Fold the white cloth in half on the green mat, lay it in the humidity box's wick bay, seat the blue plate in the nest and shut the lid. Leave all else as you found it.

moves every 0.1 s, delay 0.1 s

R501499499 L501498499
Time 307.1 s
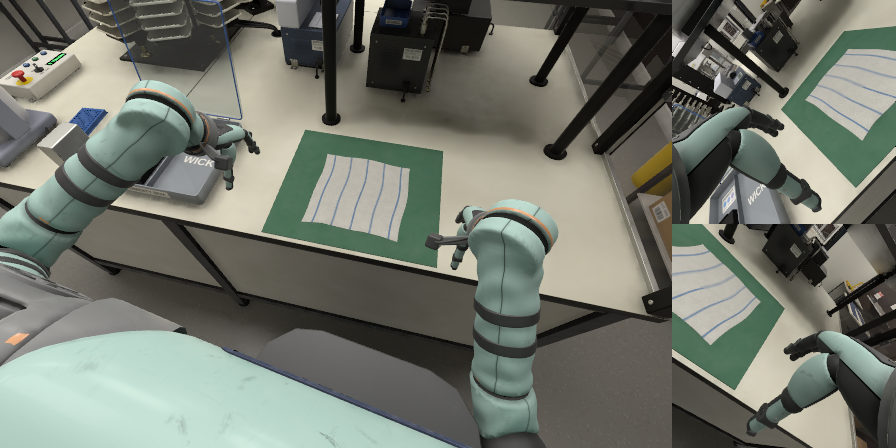C557 R556618319500600500533500594080t513490603i518589604m503590605e556621240 L454604353500600500467500406080t513510603i518411604m503410605e390588291

B502504503
B507515512
B513529523
B518541531
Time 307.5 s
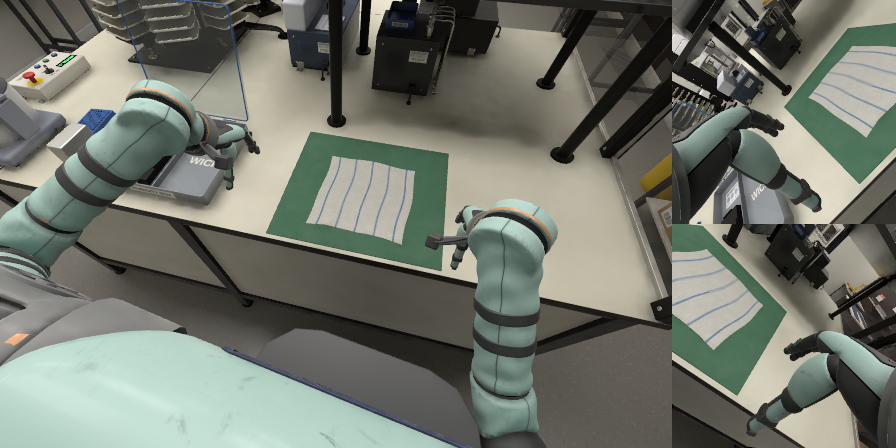C556 R555619320499600500533500594080t513490603i518589604m503590605e553621243 L453603354499600501467500406080t513510603i518411604m503410605e387588294

R492499506 B520547536
B521548538
L499499499 B519544534
B515535527
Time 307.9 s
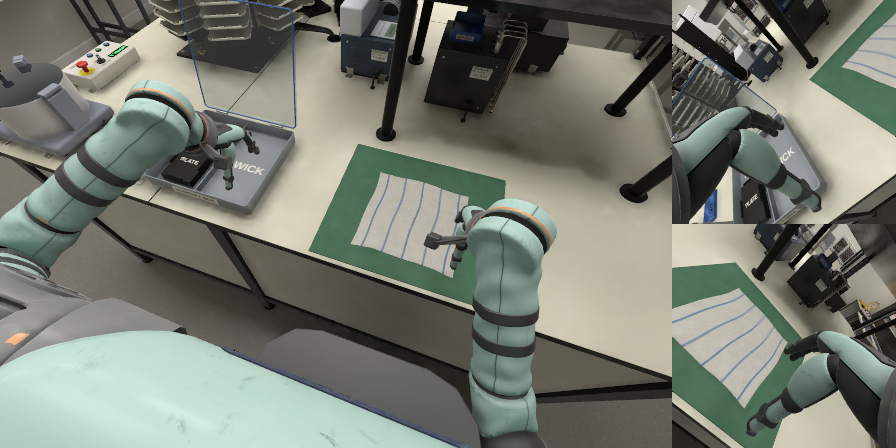C557 R556619319501600499533501594080t513490603i518589604m503590605e558620238 L454605352501600499467499406080t513510603i518411604m503410605e391588289

B509521517
hold
hold
hold
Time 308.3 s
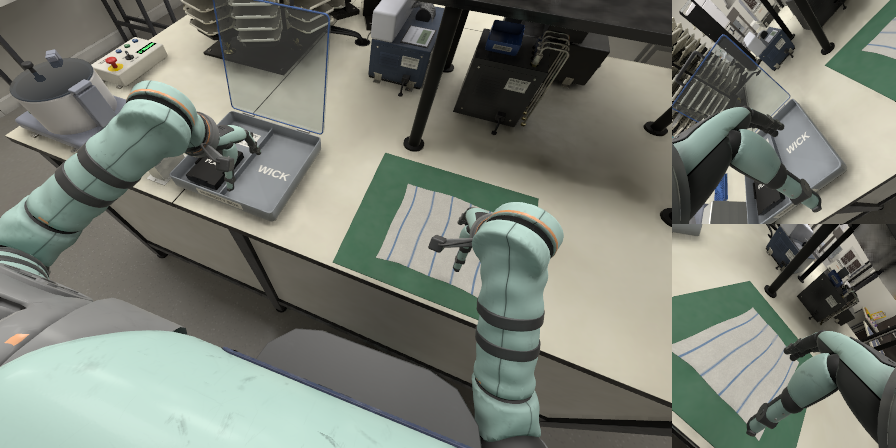C557 R557618318500600500534500594080t513490603i518589604m503590605e557621239 L455604352500600500467500406080t513510603i518411604m503410605e391587291

hold
hold
hold
hold
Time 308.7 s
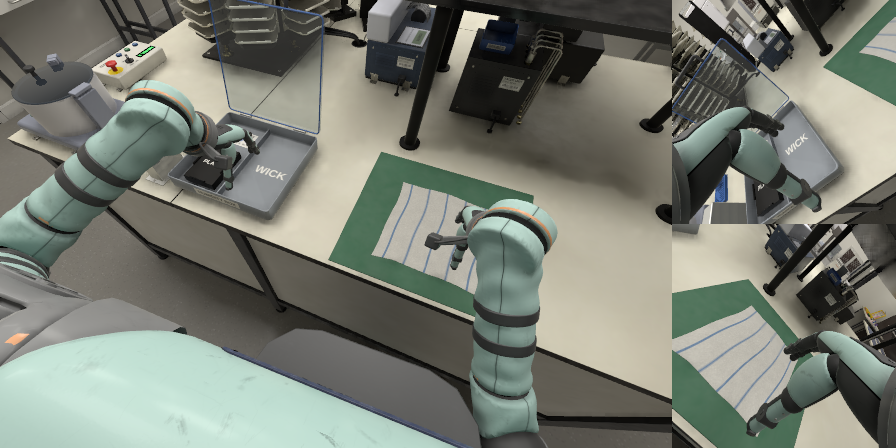C557 R556619319500600500533500594080t513490603i518589604m503590605e556621240 L454604353500600500467500406080t513510603i518411604m503410605e390588291

hold
hold
hold
hold
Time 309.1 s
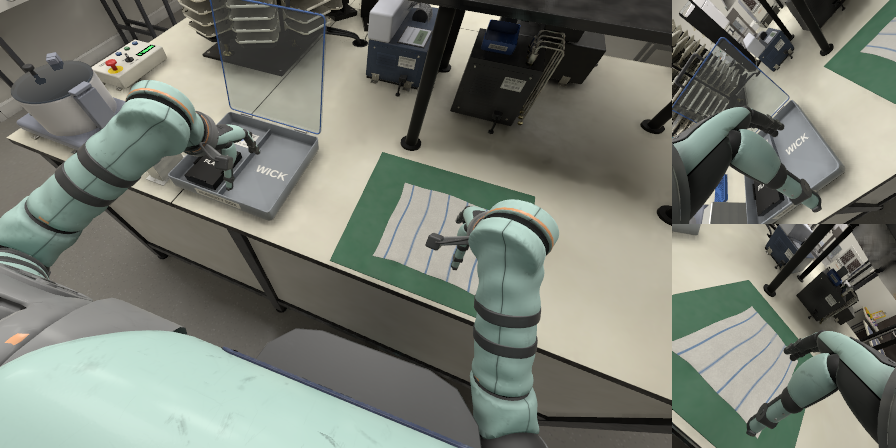C557 R556618319500600500533500594080t513490603i518589604m503590605e556621241 L454604353500600500467500406080t513510603i518411604m503410605e389588292

R499498503501499500500
R497496509503496499500e518498506
R498493514504494498500e535496511
R500493517505492498500e548491515
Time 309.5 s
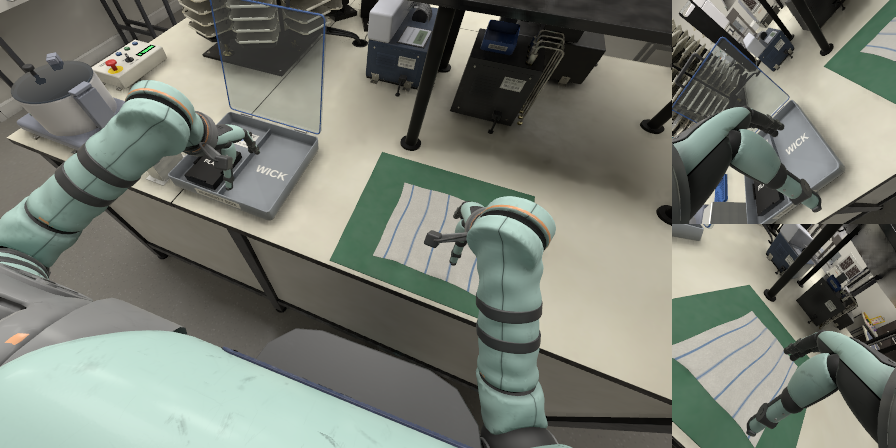C557 R555617323502600503529496596080t513490603i518589604m503590605e564620243 L454604353500600500467500406080t513510603i518411604m503410605e390588291

R504494519504491499500e559483518
R511495520502492499500e567472521
R520495518500494499500e571461521
R532493515498499500500e571451518
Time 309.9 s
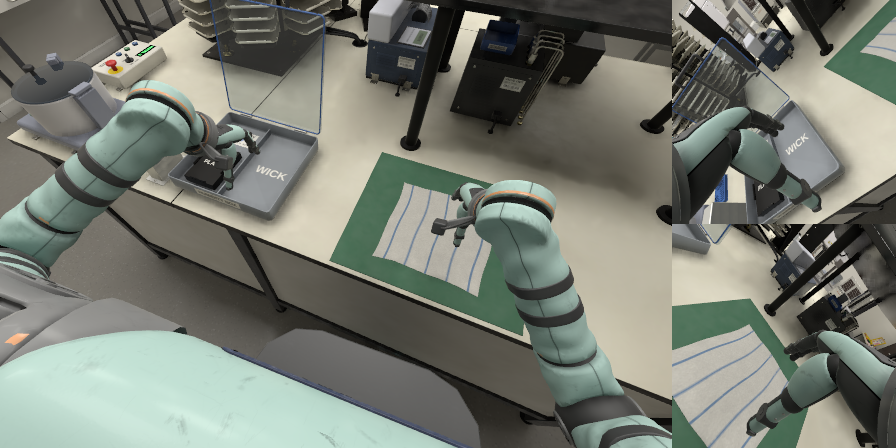C557 R559615332504600507517492598080t513490603i518589604m503590605e591608252 L454604353500600500467500406080t513510603i518411604m503410605e389588291

R543489512497504501500e566442513
R551484509496508501500e558437506
R554480505496511502500e546439500
R550477502498513503500e535446495
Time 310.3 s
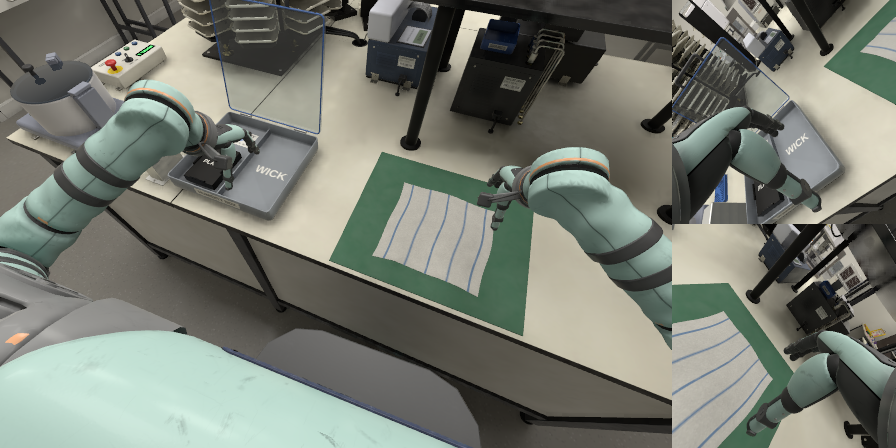C557 R580610337504600501528498596080t513490603i518589604m503590605e616582255 L453604353500600500467500406080t513510603i518411604m503410605e389588291

R542478500499512503500e525456494
R530483498500509502500e516469494
R516490498500506501500e508484496
R505495499
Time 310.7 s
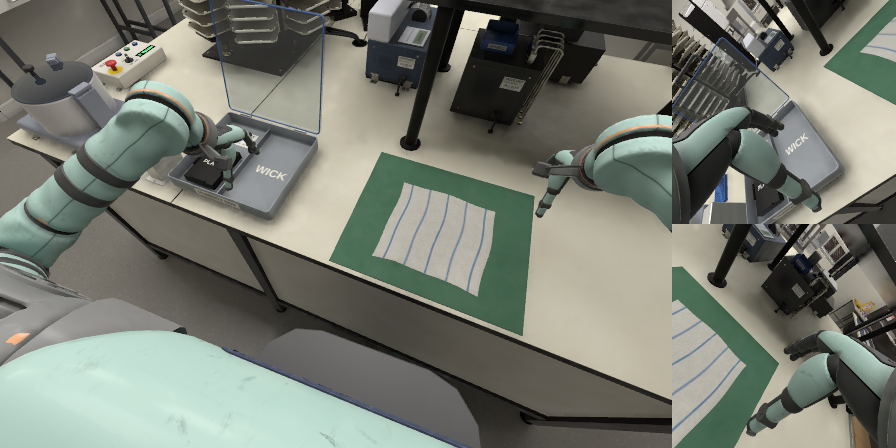C557 R594603337500600500542500591080t513490603i518589604m503590605e624568253 L453604353500600500467500406080t513510603i518411604m503410605e389588291

hold
hold
hold
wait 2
R500497498
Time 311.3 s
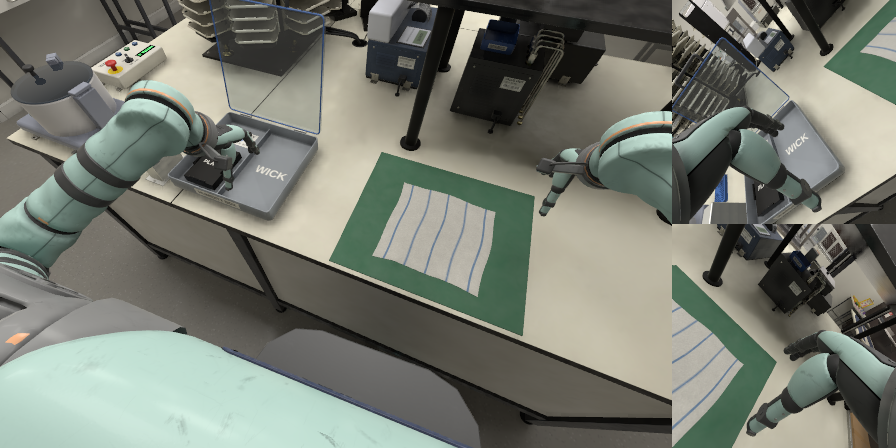C557 R594603337500600500542500591080t513490603i518589604m503590605e624568253 L453604353500600500467500406080t513510603i518411604m503410605e389588291

R499497498
hold
hold
hold
R500502499 L500501499e495494502
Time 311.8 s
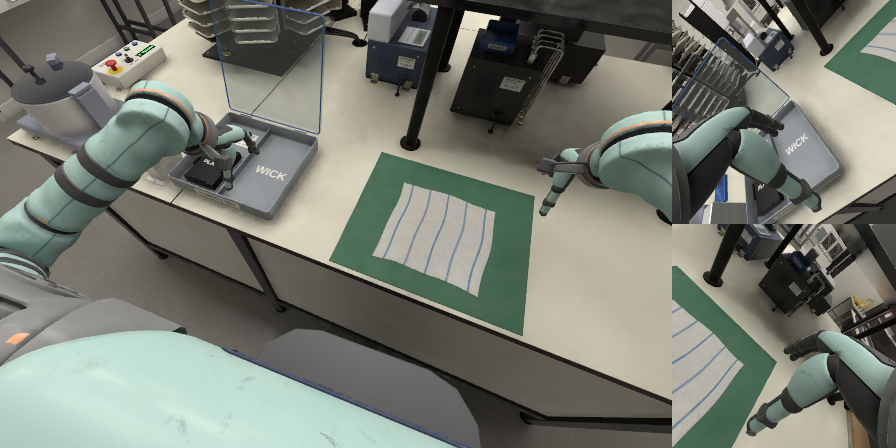C557 R594602337500600500542500591080t513490603i518589604m503590605e624567253 L453604353500600500467500406080t513510603i518411604m503410605e389588291

R500508499e501509500 L500508499e488487504
R500516499e502516501 L500516499e485488506
R500522499e502522501 L500521499e487493506
R501525499e502525501 L500525499e489497505
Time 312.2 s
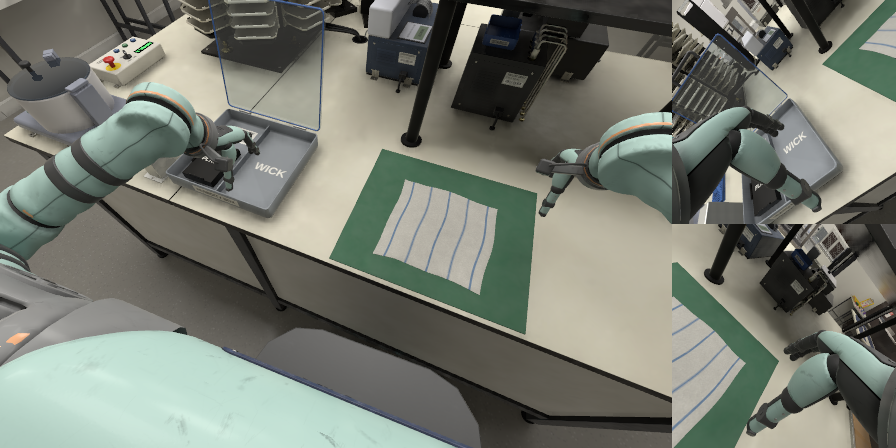C557 R593603336500600500542500591080t513490603i518589604m503590605e625569252 L453605352500600500467500406080t513510603i518411604m503410605e383578292

R501523499e502523501 L500523500e492499505
R500521499500500501500e502521502 L500521499e494502505
R500519499e503520502 L500519498e496503505
R500518498e503520503 L499518498e496503505
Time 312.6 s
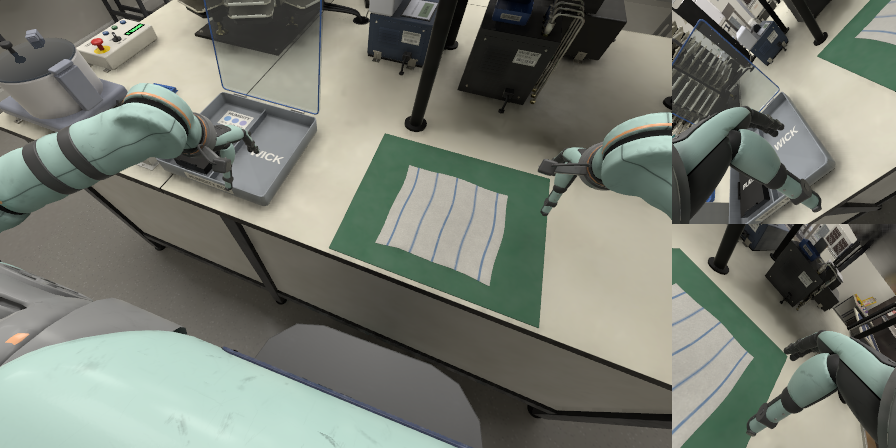C558 R592604333500600500542500591080t513490603i518589604m503590605e625568250 L452606349500600500467500406080t513510603i518411604m503410605e379569291

R500519498e503521503 L500518499e497502505
R500518499e503520503 L500518499e497499506
R500513499e504517504 L500514499e498495506
R500506499e504510503 L500506499e498489505
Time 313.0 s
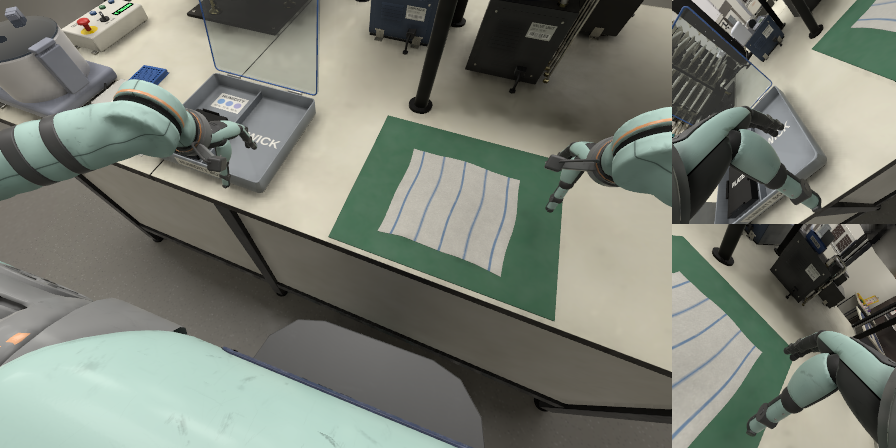C560 R591602330499600500542501591080t513490603i518589604m503590605e625567248 L451604345500600500467500406080t513510603i518411604m503410605e377558289

Le500487504
hold
hold
R500499498
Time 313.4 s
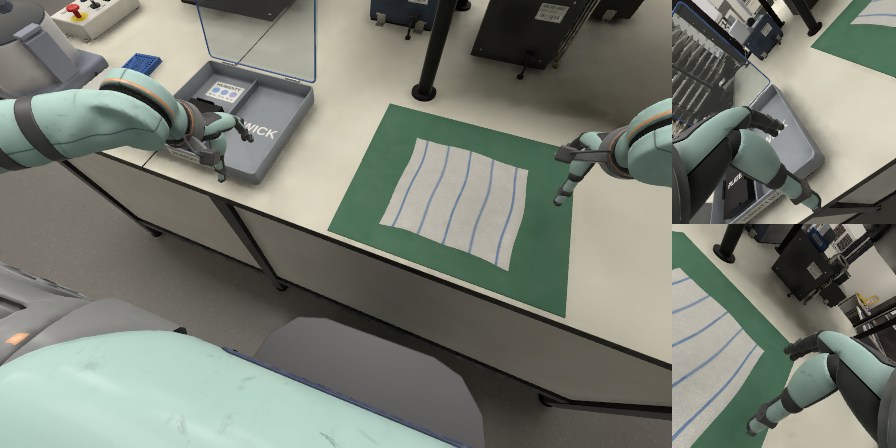C561 R590600328500600500542500591080t513490603i518589604m503590605e625564247 L450602344500600500467500406080t513510603i518411604m503410605e376550288

hold
R500501500t500505501i500495501m500495500 L503500500t500495501i500505501m500505500
R501502501t500510501i500490501m500489500 L509501502t500490501i500510501m500511500
R501503503t500511501i500488501m500488500 L518502505t500489501i500512501m500512500
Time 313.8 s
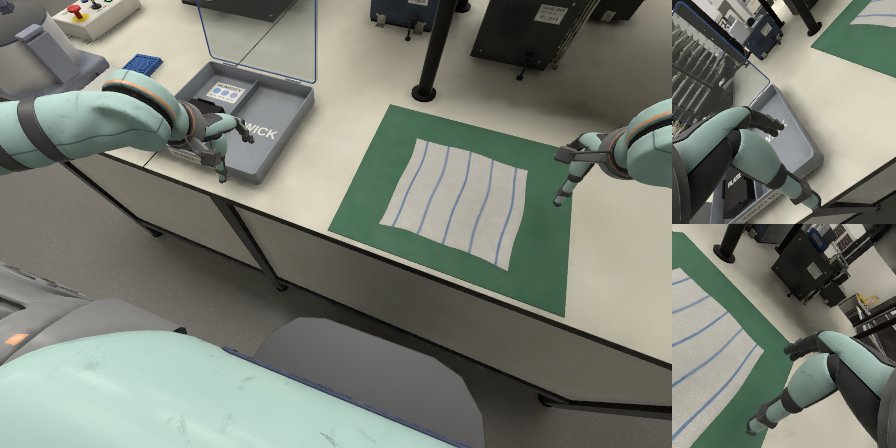C561 R591600329499600500542500591080t513492604i518586605m503587605e625564247 L451602344500600500467500406080t513508604i518414605m504413605e377553290

R502505506501500499500t500512500i500489500m500488500 L529504509500501500500t500488500i500511500m500512500
R503507508t500511500i500489500m500488500 L538506512t500489500i500511500m500512500
R503508510t500511500i500490500m500489500 L545507514501501500500t500489500i500510500m500511500
R502509511t500507500i500497500m500498500 L549507515501502499500t500493500i500503500m500502500
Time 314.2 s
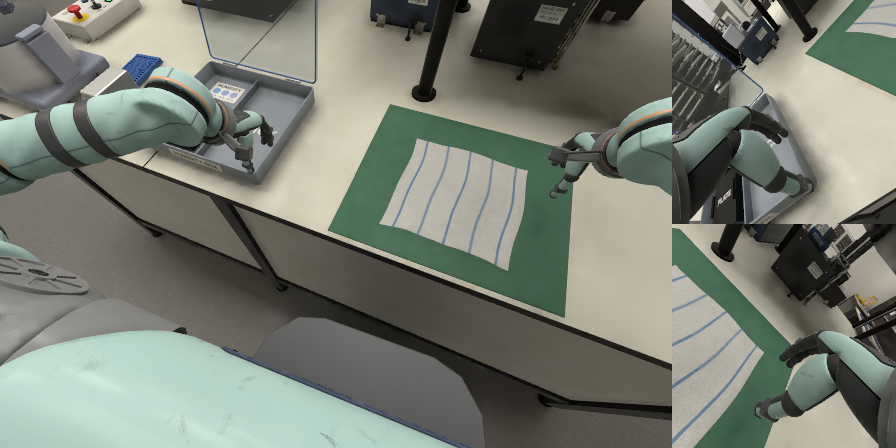C561 R591603332500600500542500591051t513507605i518571606m503571605e624566249 L465605349500600500466500406051t513493605i518429606m504429605e389568304

R503508510t500501500i500499500m500499500 L550506515t500499500i500501500m500501500
R502508509t500499500i500499500m500499500 L550506515501501500500t500501500i500501500m500501500
R502508510t500510499i500492499m500495499 L549507515501502500500t500490499i500508499m500505499
R502508510t500501500i500499500m500498500 L548508515t500499500i500501500m500502500
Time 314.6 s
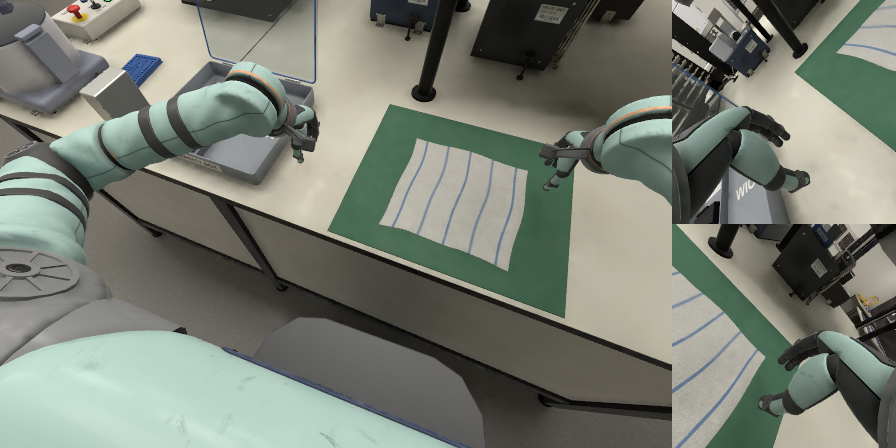C561 R592607337500600500542500591044t513510605i518567606m504568605e621569252 L487608356499600500464500407044t513489605i518433606m504432605e410578316

R503508510t500504500i500497500m500498500 L548508515501501499500t500496500i500503500m500502500
R502508511t500498500i500502500 L548507515501501499500t500502500i500498500
R502508510501499499500 L548507516501501499500
R502508510i500501500 L548508516501501499500i500499500
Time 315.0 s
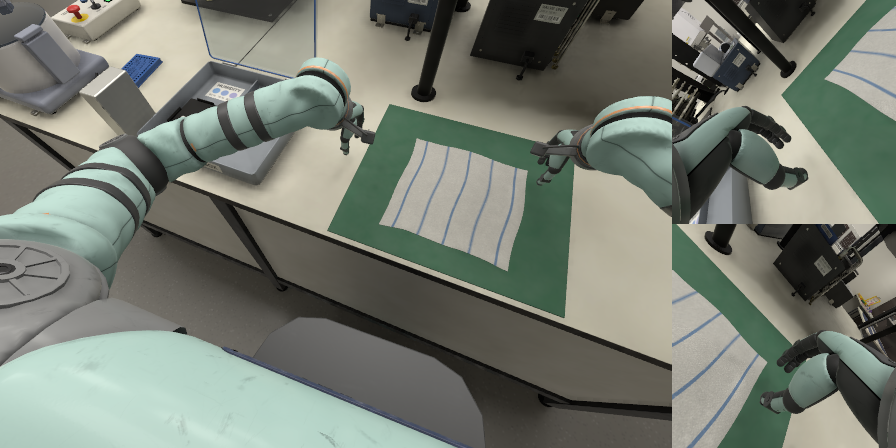C561 R593612342500600500542500591038t513514605i518565605m504565605e619571254 L509612364499600500462500408038t513486605i518435605m504435605e432582323

R502508510501500500500 L548508516501502499500
R502508510 L546508515
R502508509 L541508514
R502508509 L535508512501501498500
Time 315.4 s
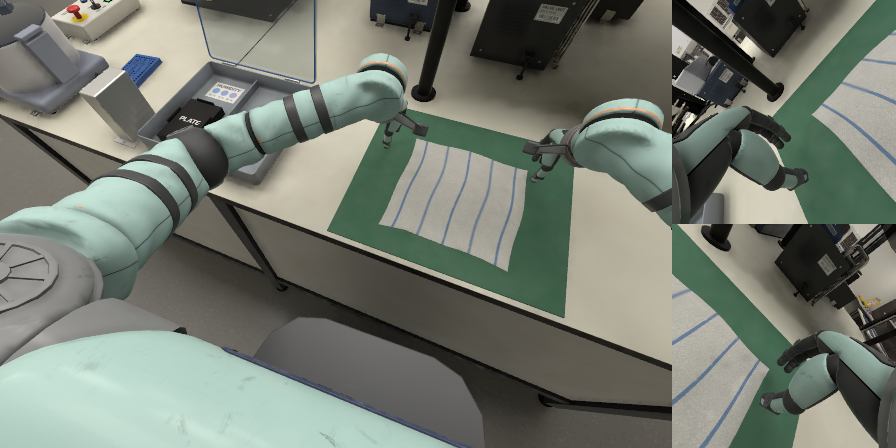C561 R595616347501600501541499591039t513514604i518565605m504565605e616573257 L530616371499600501460500409039t513486604i518435605m504435605e453580325

R500509509 L529509510
R501511509 L523512509
R501516510 L519517508
R501518510501500499500 L516519507
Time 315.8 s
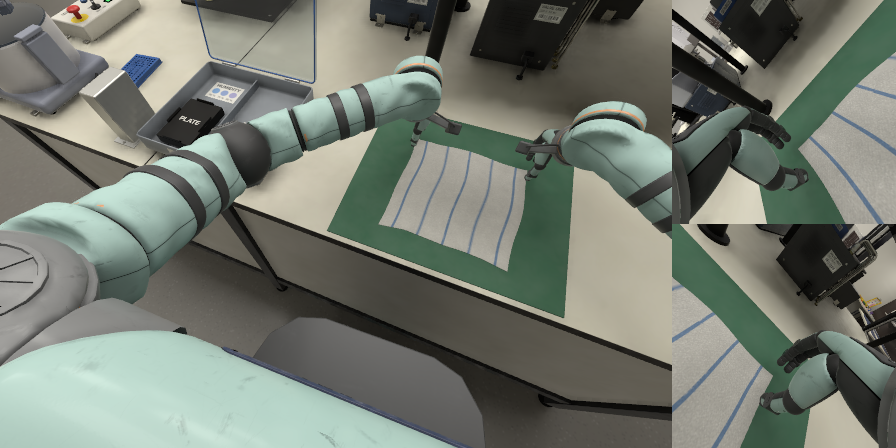C561 R596621352500600501541499591039t513514604i518565605m504565605e612576260 L544621375500600501458501409039t513486604i518435605m504435605e466578323

R501518509 L511519505
R501513507 L505515503
R500506502 L500507501
hold
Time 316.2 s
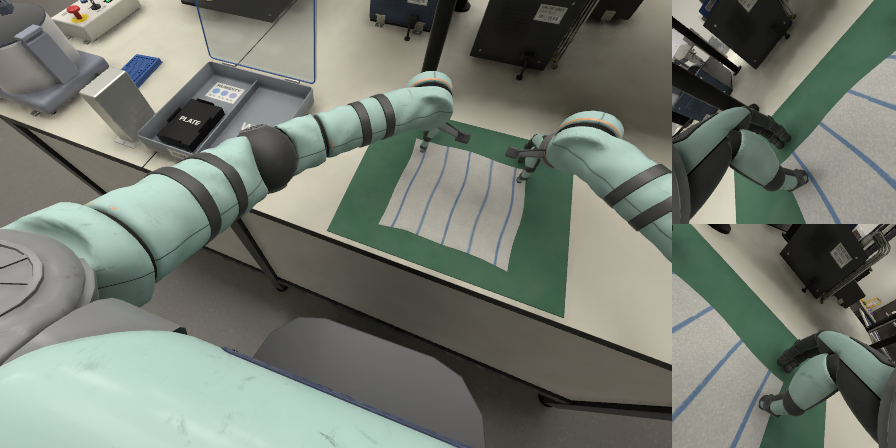C560 R597627356501600502541498591042t512511604i518565605m504565605e610578263 L549627377501600501459502409039t511487604i518435605m504435605e473578321

Rt501503500
Rt502503501 L499505502500500500500
Lt502501501
hold
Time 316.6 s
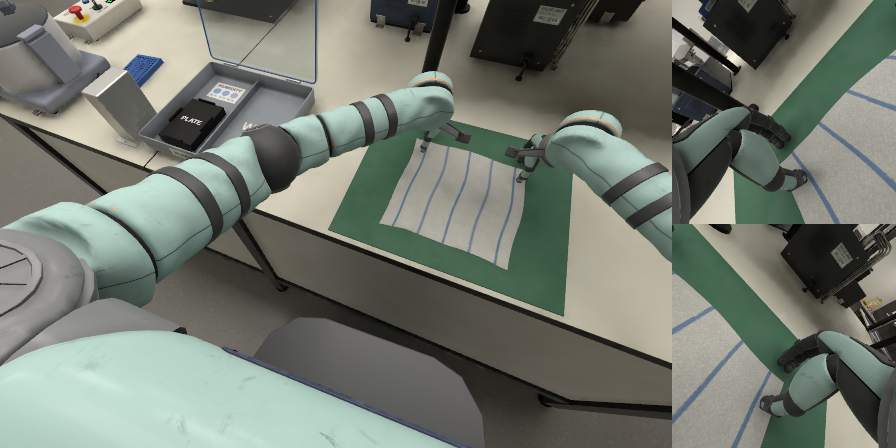C560 R597627356501600501541498591041t511511604i518565605m504565605e610578264 L549627378500600501458501409039t511487604i518435605m504435605e474578322

R500504500t503504500 L498504501t503500501
R501501500t503505500 L499501501
R500499501 L498499502
R499499502t503506500 L497499504t503500500
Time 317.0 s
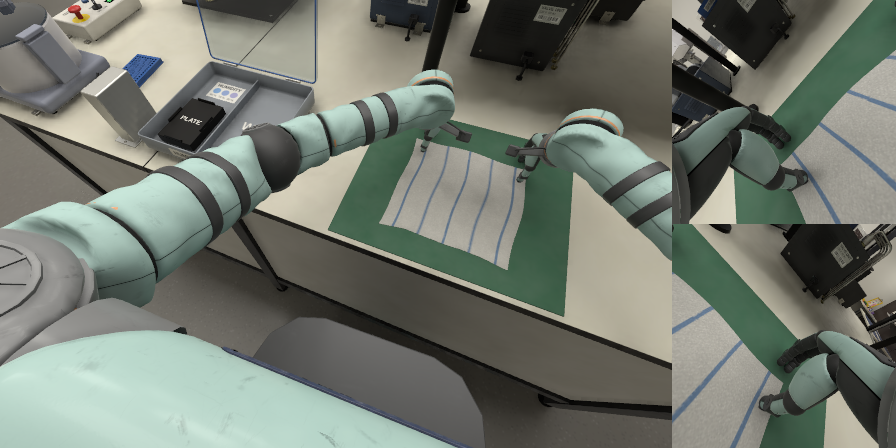C561 R597627356501600501541499591042t512510605i518565605m504565605e610578263 L549627378500600501458501409040t512488605i518435605m504435605e473577321

R498501502t503507500 L496501504
R498504501 L496504502
R498506500t504508499 L497506501t501496500
Rt505509499 Lt500496500
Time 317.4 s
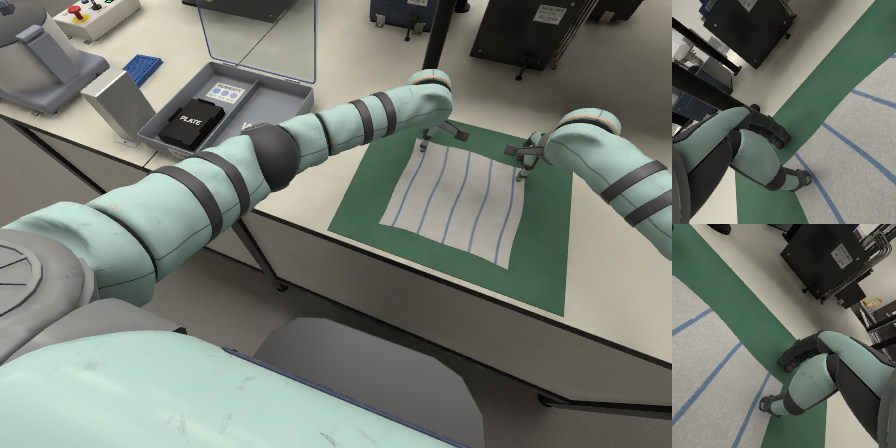C560 R596627357501600501541498591041t510511605i518565605m504565605e609578265 L549627379500600501458501409041t514489605i518435605m504435605e473577322

R500506501 Lt500496500
Rt506508500
hold
R500505501t507509500 L498505502t499495500
R500503501
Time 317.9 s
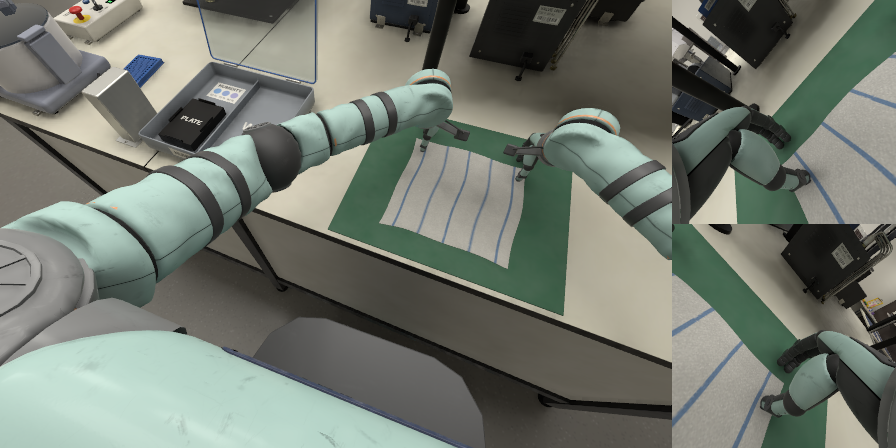C560 R596627357501600501541499591041t511512604i518565605m504565605e609578265 L549627379500600501458501409041t514489605i518435605m504435605e474577322

L498504502
R499502502t507509500 L497503502t499494499
Rt507510499
R499501501
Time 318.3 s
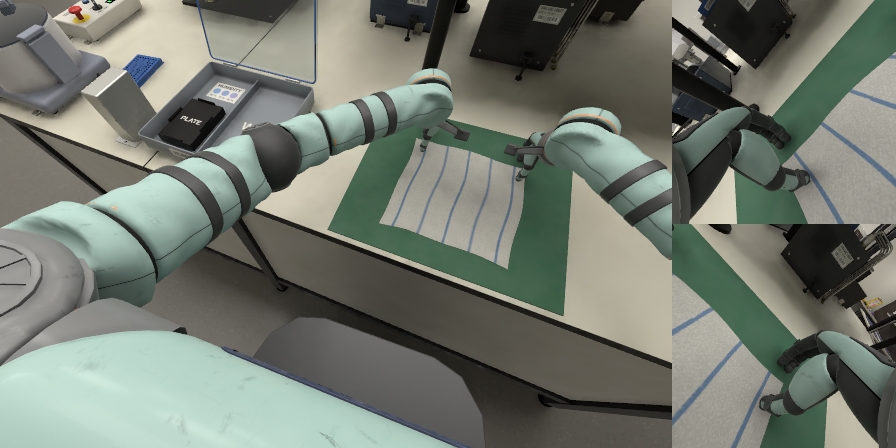C560 R596627357501600501541499591041t511511605i518565605m504565605e609578265 L548627379500600501458501409041t513489604i518435605m504435605e473577322

Rt508511499 Lt499493500
Rt507510499
Rt506509499
Rt505508499 Lt498492499
Rt504507499
Rt501504500i500498500m500498500 Lt499495499i500502500m500502500
R498501500t498500500i500495500m500495500 L496503501t499498500i500505500m500505500
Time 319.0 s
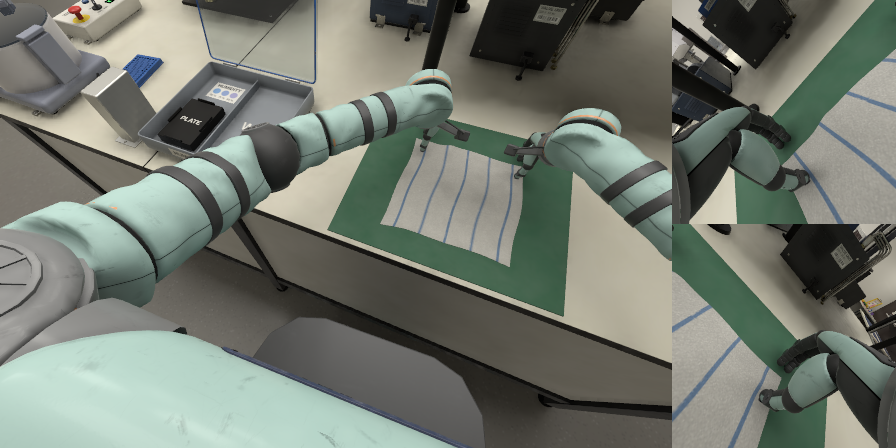C560 R596627357501600502541498591036t515516604i518565605m504565605e609578264 L548627379500600501458501409041t513488604i518435605m504435605e473577322

R498501499i500495500 L496503500t499499500i500505500
R498501497t498499500i500495500m500495500 L496503499i500505500m500505500
R498501496i500495500m500495500 L495503498i500505500m500505500
R498501495i500495500m500495500 L495503498t499500500i500505500m500505500
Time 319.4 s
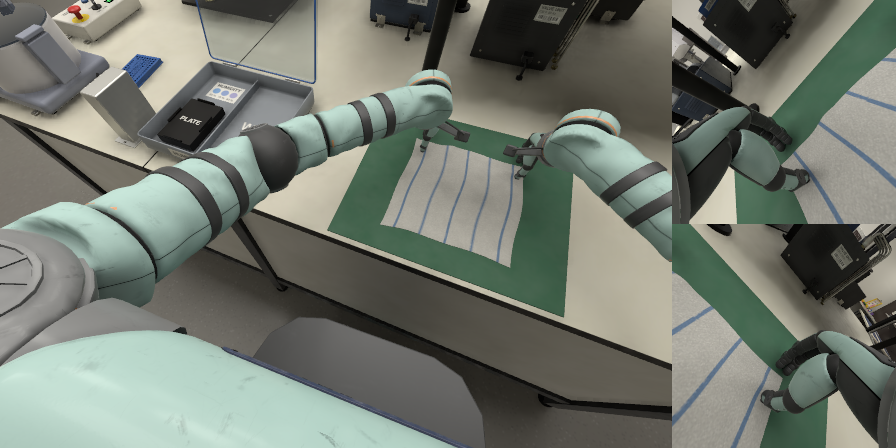C561 R596627356501600502541498591029t513517604i518559605m504559605e609578263 L548627377500600501458501409034t514487604i518441605m504441605e472578321

R498501495i500495500m500495500 L495503497i500505500m500505500
R498500495i500495500m500495500 L495503497i500505500m500505500
R498501495i500495500m500495500 L495502497i500505500m500505500
R497501495i500494500m500495500 L495502496i500506500m500505500
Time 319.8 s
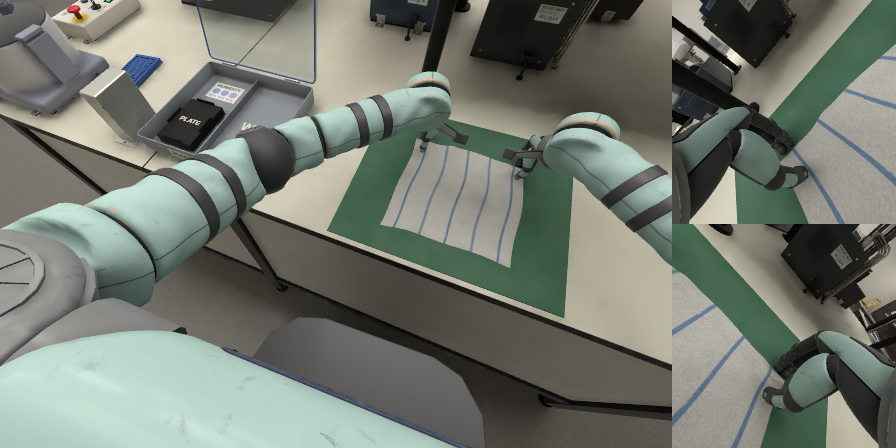C561 R595627354501600502541498591020t514521603i518553606m504553605e610578262 L547627376500600501458501409025t514484604i518445606m504447605e470579321

R497501495i500494500m500495500 L495503496i500508499m500505500
R497501495i500493499m500495500 L495503495i500510499m500505500
R497502495i500490499m500495500 L495503495i500511498m500505500
R498502496i500491499m500495500 Li500510499m500505500
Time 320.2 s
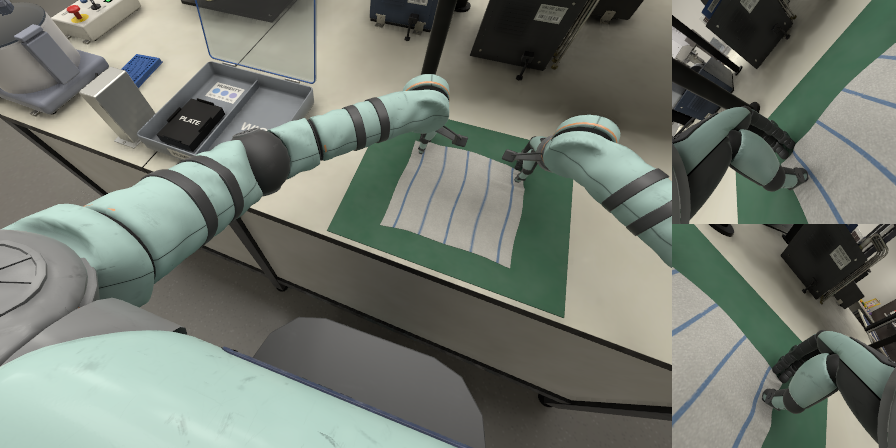C561 R594627353501600502541497591017t513519604i518549606m504547605e610579261 L547627375501600502458502409023t513486604i518448607m504453605e468580321

Ri500492499m500495500 L497502498i499510498m500505500
Ri500494498m500494499 Li499510498m500505500
Rm500494500 Li500509497m500505499
Rt501504500i499496499m500499499 Lt500492499i500505498m500502498
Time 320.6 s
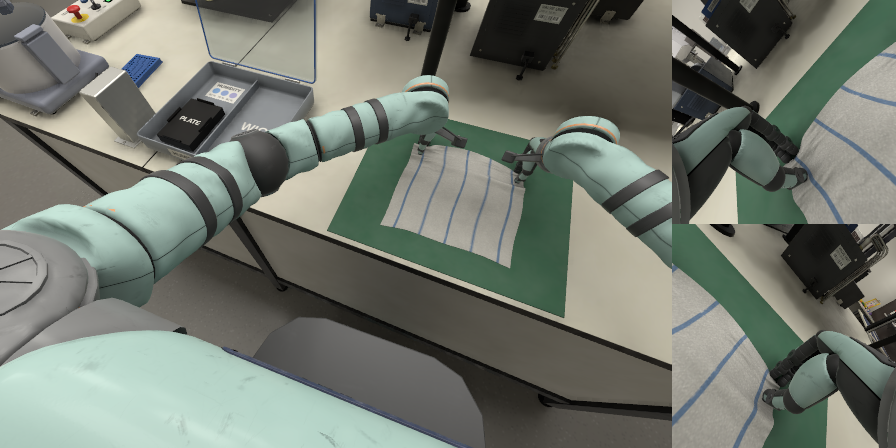C561 R594627353501600502541497591010t512519604i518542605m504541605e611579261 L546627375501600502458502409014t513485604i518459605m504458606e468580321

Rt501511498i499493497m500499498 L497502499t501484498i499507497m500504498
Rt502518496i498488495m500497497 Lt502478495i498510495m500504497
Rt502520495i499489495m500495498 L498503501m500505498
R500501500 Lt501484495i499508496m501505498
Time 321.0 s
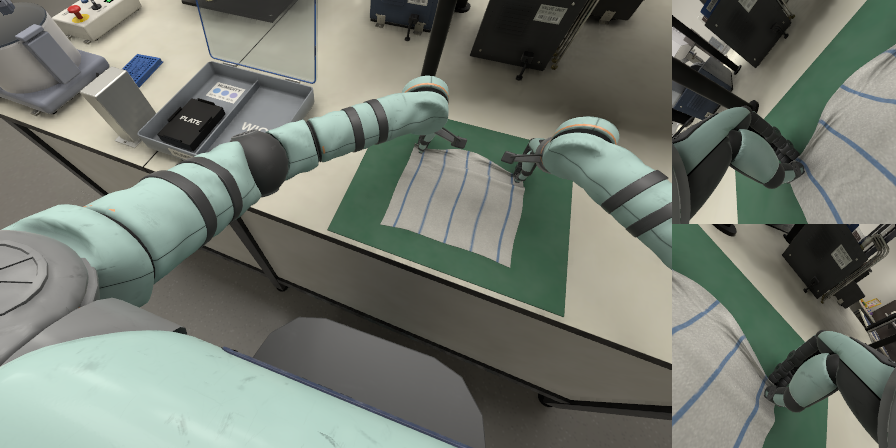C560 R594627353501600502541498591001t513524603i519536603m503539603e611579261 L546627375500600502458502409000t513477603i517465603m503463603e469581322

Rt502518495i497491495m501495499
Rt503518494i499489494m501494498 Lt501483495m500504498
Li499509495m499504498
hold
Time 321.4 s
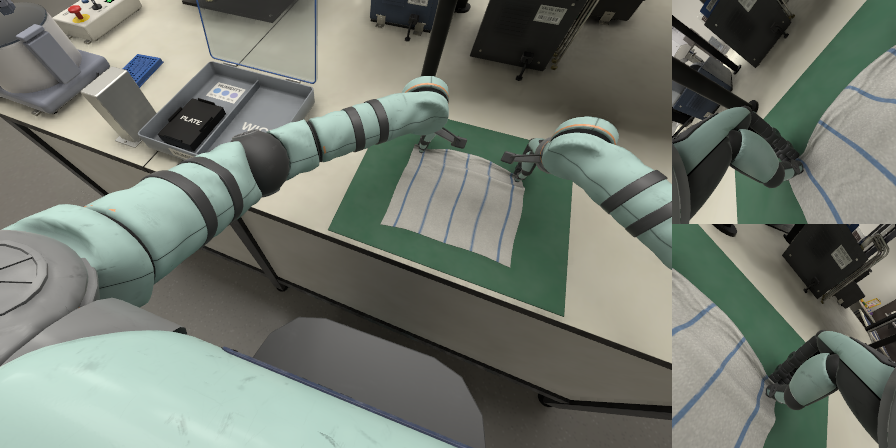C560 R594627353501600502541498591000t512525604i517537604m505536604e611579262 L547627375500600501458501409000t513477603i517465603m504464603e469580322

Lt501482495
hold
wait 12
R498494494 L495495495
R494486487 L492487487500499500500
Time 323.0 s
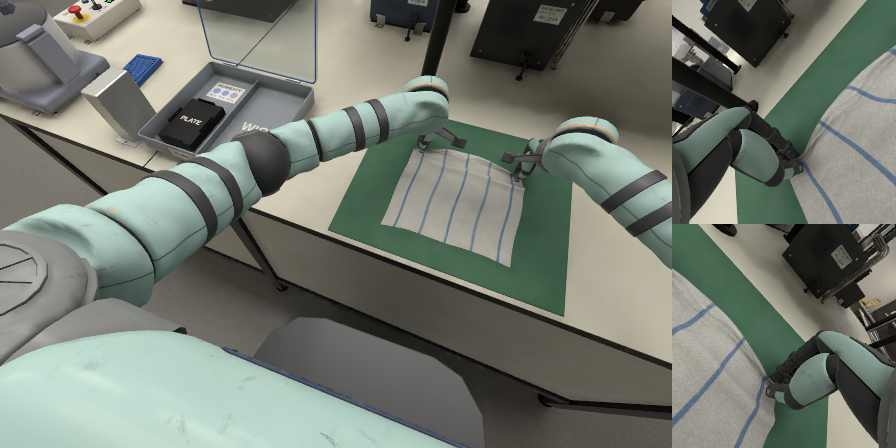C560 R594627353501600502541498591000t512525604i517537604m505536604e611579261 L546627375500600501458501409000t513476604i517464603m503464604e467581322

R490476479499499501500 L490478479500498499500t501482495m501504498
R487470472499498501500 L486471472499498500500
R485468469 L484468468
R484472469499499500500 L485472467499499500500t501482494
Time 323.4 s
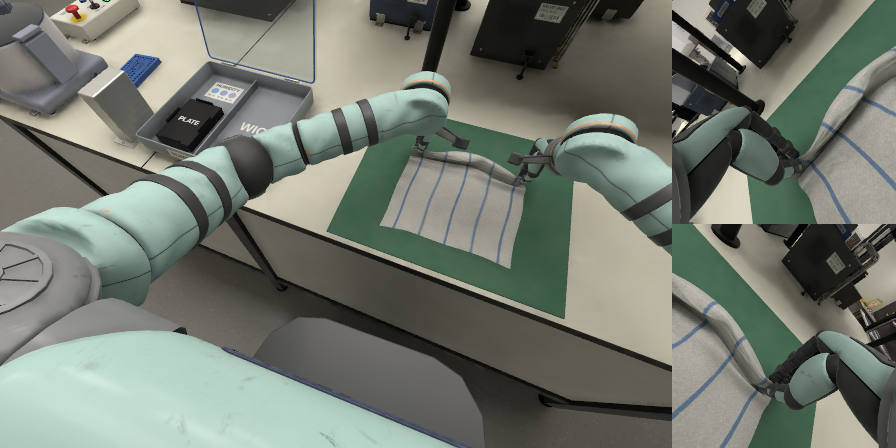C561 R590617343500600502540498592000t512525604i517537604m505536604e617575253 L541617364500600501460501408000t513475604i517463603m503464604e459584321

R484483468498499501500 L484483467499498500500e487507497
R484494467498499501500 L483495466e486511495
R485505468 L484506467
R486514469 L485514468
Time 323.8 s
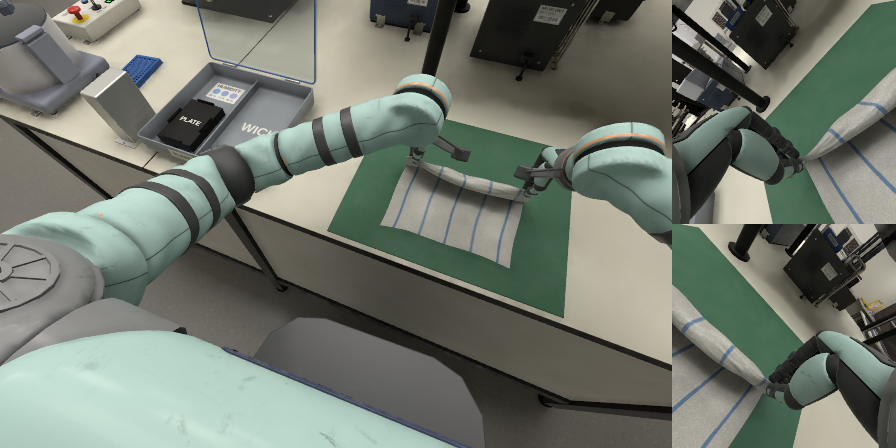C561 R583612329500600500539500592000t512525604i517537604m505536604e621575247 L535612350501600501462501408000t513475604i517463604m503464604e453590319

R486517470 L485518469
R486519471 L485519470
R487519472 L485519471
R488517473 L486518473
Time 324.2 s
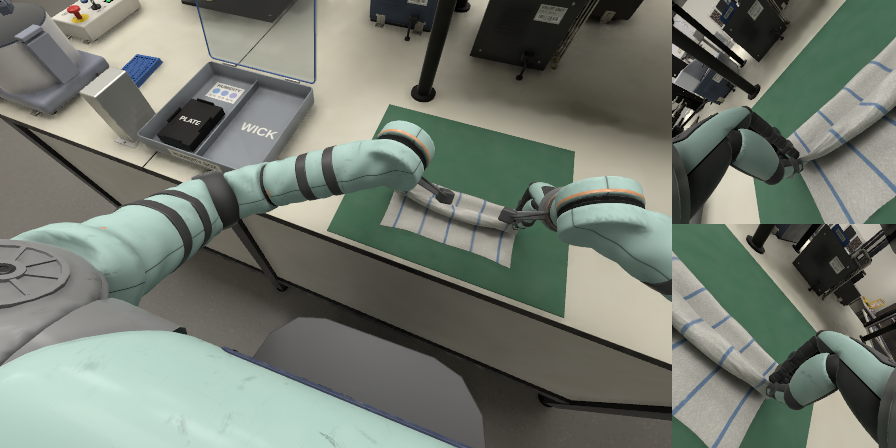C561 R577620316500600500539500592000t512525604i517537604m505536604e621580240 L529620337501600501462501408000t513475604i517463604m503464604e446598313

R490513479 L490514479e491509491
R493509486 L493509486e494505495
R496504493 L496504493e497502497
hold
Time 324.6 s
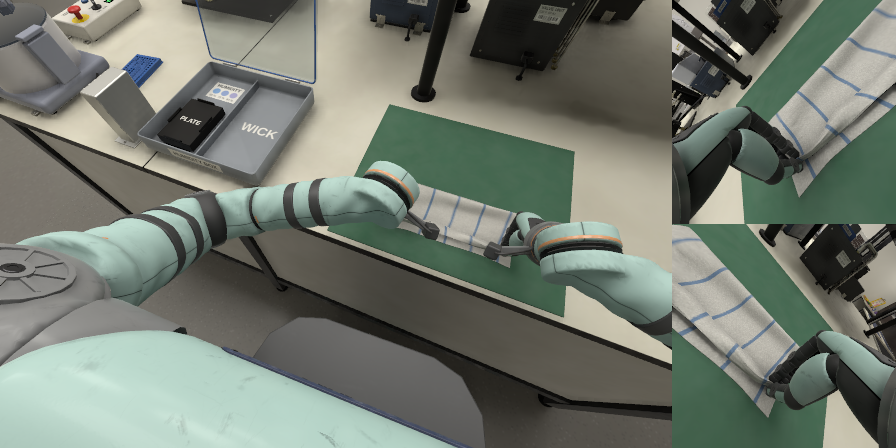C561 R574626308500600500538500592000t512525604i517537604m505536604e621583236 L525626329501600501462501408000t513475604i517463604m503464604e443601310

hold
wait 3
R499499500 L499498499
L498498499
L498498499
